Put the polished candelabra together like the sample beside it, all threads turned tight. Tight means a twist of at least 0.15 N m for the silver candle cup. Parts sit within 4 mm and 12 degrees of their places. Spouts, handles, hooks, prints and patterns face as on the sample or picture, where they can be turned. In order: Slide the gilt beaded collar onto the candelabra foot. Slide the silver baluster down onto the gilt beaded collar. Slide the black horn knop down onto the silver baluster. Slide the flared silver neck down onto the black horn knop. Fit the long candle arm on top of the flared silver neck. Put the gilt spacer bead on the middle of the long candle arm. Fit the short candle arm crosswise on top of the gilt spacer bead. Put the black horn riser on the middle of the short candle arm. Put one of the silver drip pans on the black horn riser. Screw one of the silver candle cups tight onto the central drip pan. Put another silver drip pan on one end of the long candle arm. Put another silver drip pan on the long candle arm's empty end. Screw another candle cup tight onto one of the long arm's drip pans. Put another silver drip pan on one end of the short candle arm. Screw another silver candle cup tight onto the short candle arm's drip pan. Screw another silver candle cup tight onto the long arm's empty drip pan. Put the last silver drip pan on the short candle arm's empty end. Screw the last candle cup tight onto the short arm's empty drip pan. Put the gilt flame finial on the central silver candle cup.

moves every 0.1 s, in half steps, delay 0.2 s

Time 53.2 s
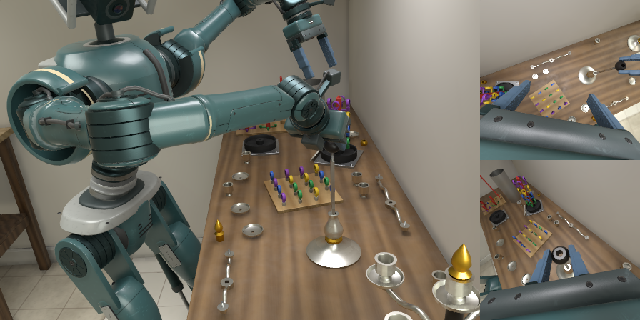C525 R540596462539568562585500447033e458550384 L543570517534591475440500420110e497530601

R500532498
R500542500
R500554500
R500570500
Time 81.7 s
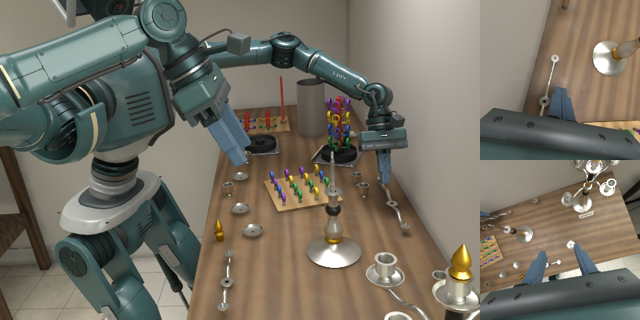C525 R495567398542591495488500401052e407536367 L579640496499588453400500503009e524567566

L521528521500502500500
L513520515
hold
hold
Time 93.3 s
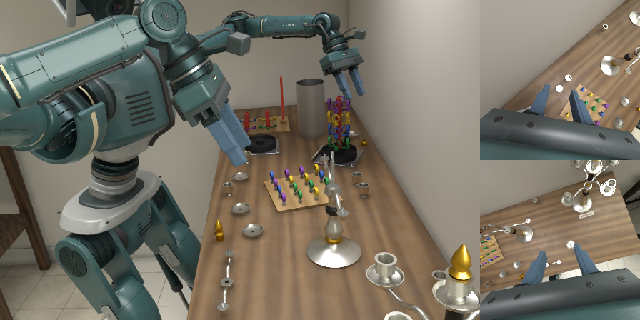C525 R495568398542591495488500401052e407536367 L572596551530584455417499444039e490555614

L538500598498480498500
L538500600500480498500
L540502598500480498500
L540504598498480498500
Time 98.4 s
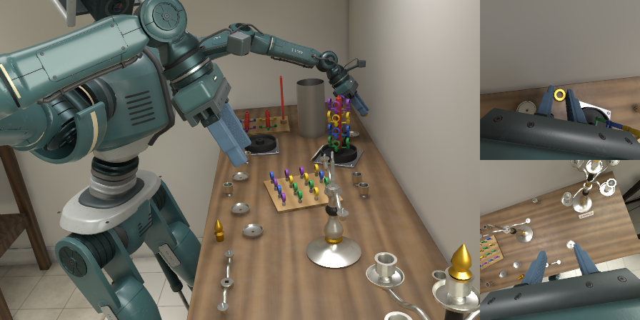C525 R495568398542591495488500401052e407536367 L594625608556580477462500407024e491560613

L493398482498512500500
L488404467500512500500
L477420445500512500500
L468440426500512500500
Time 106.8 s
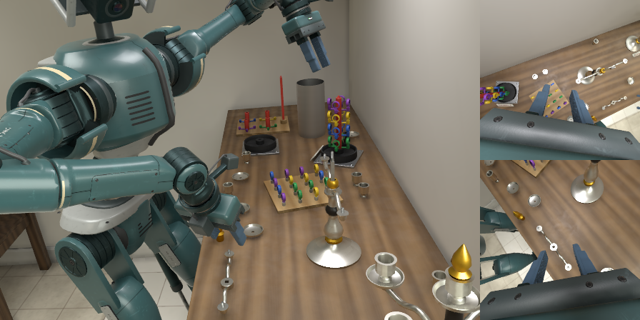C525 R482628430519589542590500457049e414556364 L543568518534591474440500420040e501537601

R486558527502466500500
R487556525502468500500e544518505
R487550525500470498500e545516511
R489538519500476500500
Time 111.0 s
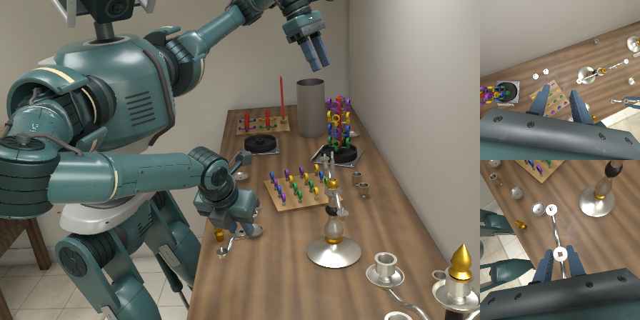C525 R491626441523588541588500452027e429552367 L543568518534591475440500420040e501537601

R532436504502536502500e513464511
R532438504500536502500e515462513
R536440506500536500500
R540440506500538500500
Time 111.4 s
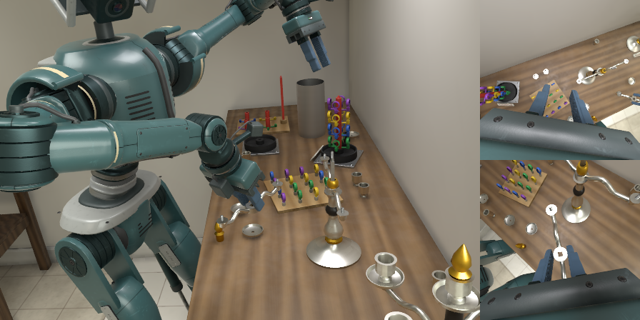C525 R498611442533588533570500429027e432543370 L543568518534591475440500420040e501537601

R547446507500538500500
R553452509500536500500
R557460511500536500500
R561466512500538500500
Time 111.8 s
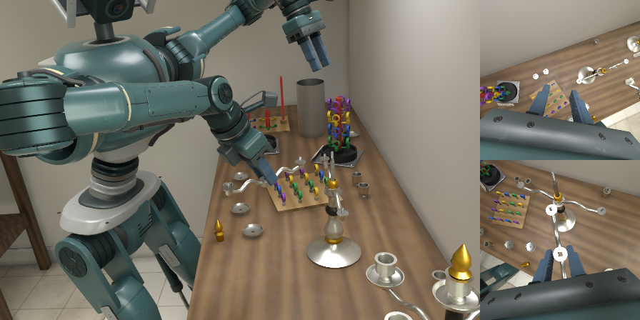C525 R508599444542588522547500412027e439535375 L543568518534591475440500420040e501537601

R565476512500538500500e553468547
R567482512500536500500e553472551
R565488512500534500500e551482551
R561494512500532500500e549488551
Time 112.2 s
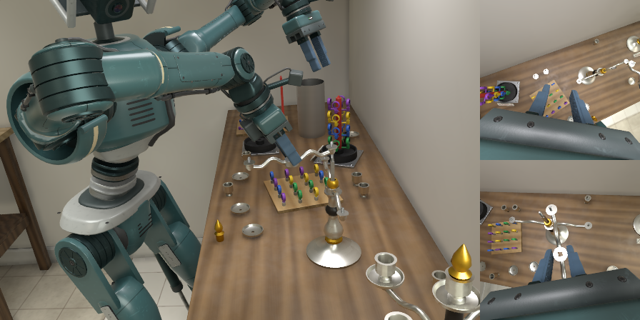C525 R522592446546588510520500402027e451528386 L543567518534591475440500420040e501537601

R547498509500526498500
R530498506500516498500
R514498501500508500500
hold
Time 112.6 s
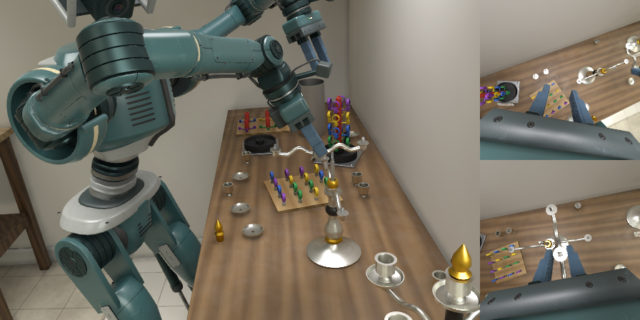C525 R534591449547588499498500400027e459527395 L543568518534591475440500420040e501537601

R500500500
hold
hold
hold
hold
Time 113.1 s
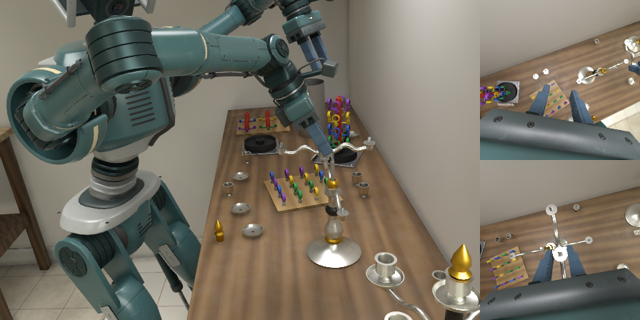C525 R535591449547588499496500400027e460527395 L543568518534591475440500420040e501537601

R509502521
R521504543500498500500
R525504549
R520506541500498498500
R511512525
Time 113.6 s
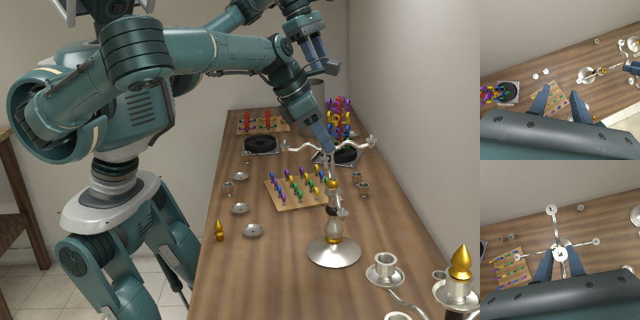C525 R538592456546589499497500400027e465528401 L543568518534591475440500420040e501537601

R505518512
R502520504
R500518500
R500510500
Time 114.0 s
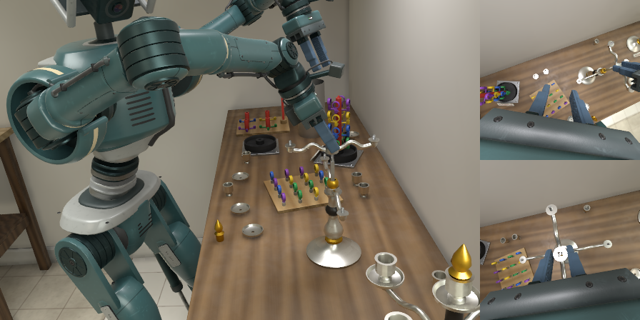C525 R540596460547588499497500400027e468530404 L543568518534591475440500420040e501537601

hold
hold
R500508500
R498518500
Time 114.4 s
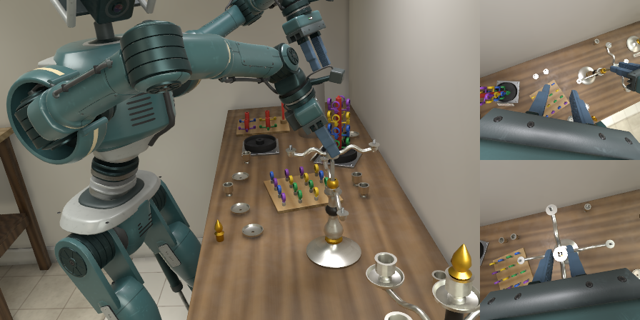C525 R540597460547588499497500400027e468530404 L543568518534591475440500420040e501537601

R498522500
R500518500
R500510500
R500502500
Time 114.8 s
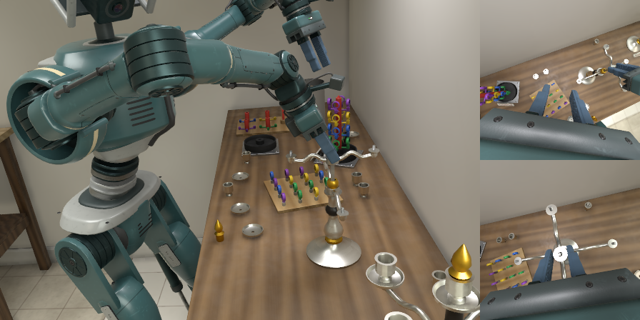C525 R540602460547588499497500400027e469532404 L543568518534591475440500420040e501537601

hold
hold
R500500498500516500500
R500502498500530500500e509488525
R500502498500522500500
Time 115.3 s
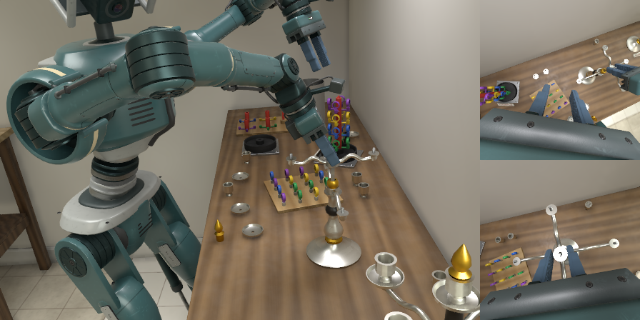C525 R540602460547588497492501400027e469532405 L543568518534591475440500420040e501537601

hold
hold
R498524500500496502500
R498544500500488502500
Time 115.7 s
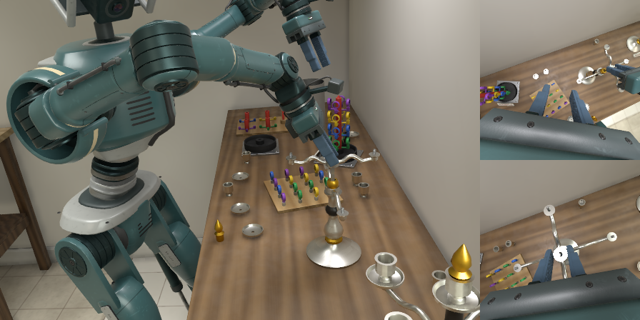C525 R540602460547588492484500401027e470531407 L543568518534591475440500420040e501537601

R498540500500488502500
R498524500500492500500
R500516500
R500514500
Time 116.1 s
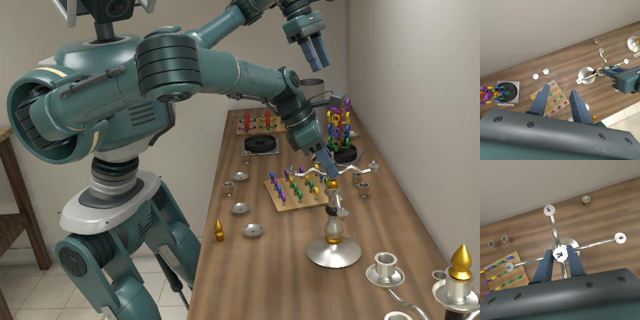C525 R540610460547588496491500400027e471535406 L543568518534591475440500420040e501537601

hold
hold
hold
R500510500500500502515
hold
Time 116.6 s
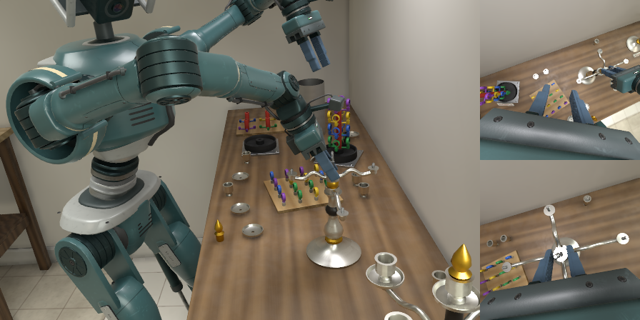C525 R540611460548588496491500400027e472536406 L543568518534591474440500420040e501537601

hold
R500500500
hold
hold
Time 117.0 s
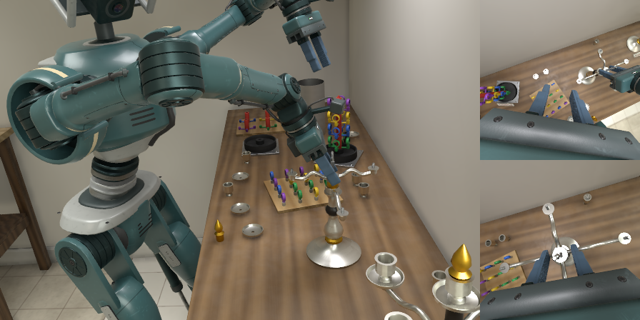C525 R540612460547588496491500400042e472537406 L543568518534591475440500420040e501537601

hold
R482476501 L512506529502508504507
R464452500 L523514559506514508500
R452446501e471458484 L531516578509518510500
R444450499e467456482 L537518584509522510500
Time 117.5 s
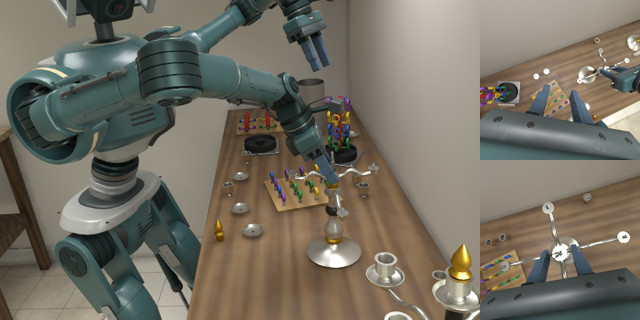C525 R538609460547588496491500400042e469533404 L545568522531592474437500422046e499540604

R432452498500502502500e463460478 L537520586511524511500
R422452497e456460474 L537520588513522509500
R414452495 L537518588511522509500
R412450495500500502500 L537518588511524509500
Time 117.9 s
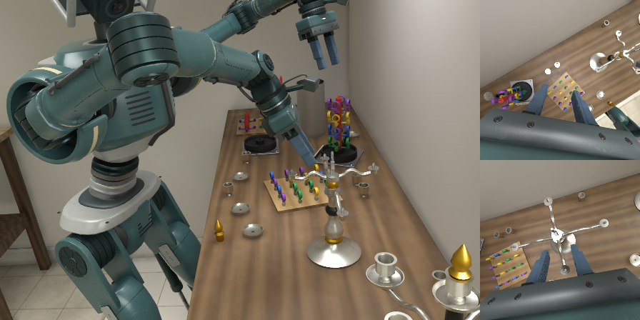C525 R524597460547588496491500400042e461524399 L553572541520595477425500434047e496546608

R414450495 L537518590512524507500
R413450493500502504500 L537518588514522505500
R411450493e441466481 L539516588514522505500e508492494
R413448493 L539516590512522507500
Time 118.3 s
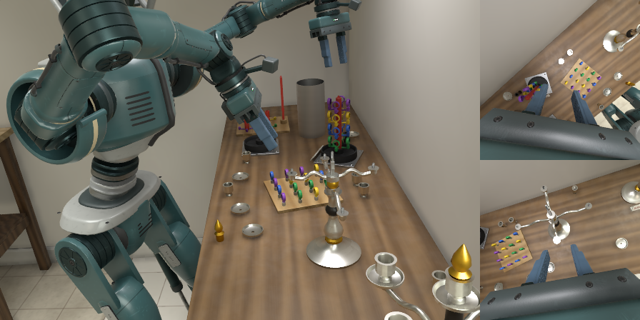C525 R505586459546588496491501400042e449516393 L561577561510598482415499448047e496548609

R417448483498500502500 L539516590512522505500
R424450468 L539518588514524505500
R445458443500502504500 L539516582514522503500
R469466422 L534514574512520501500
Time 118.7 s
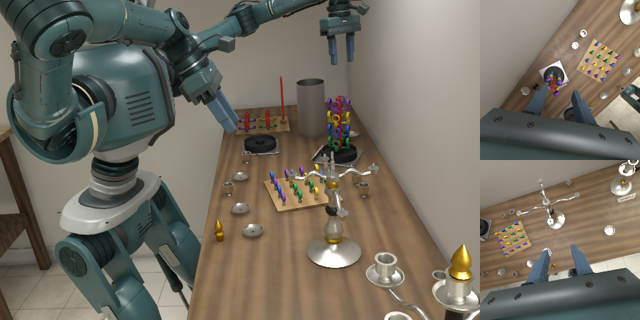C525 R486574455546589495490500400042e434512387 L570580581503600490407499463047e499546605

R499478410 L527510559510516501500
R518490405e439558451 L520506539508510502500
R530496404e450554463 L511504519
R535498406e458550470
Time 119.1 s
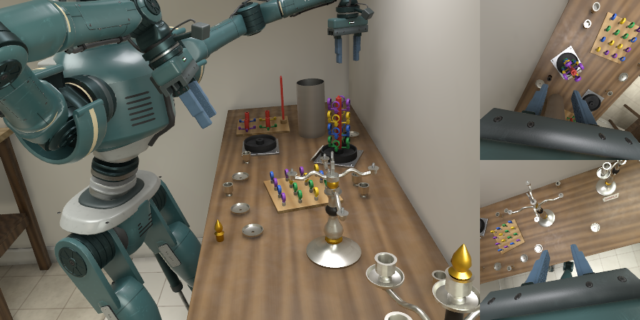C525 R481568438544590496489500401042e418523374 L576583596500600498403499476047e504545601

R537498406e467544478
R537498406
R535500410500502502500
R531500416
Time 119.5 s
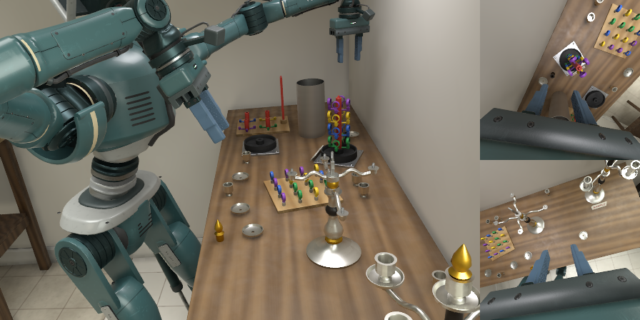C525 R489567416543590496489500401042e410533368 L577583597500600499403500477047e504545601

R524500436
R516500457
R509498479
hold
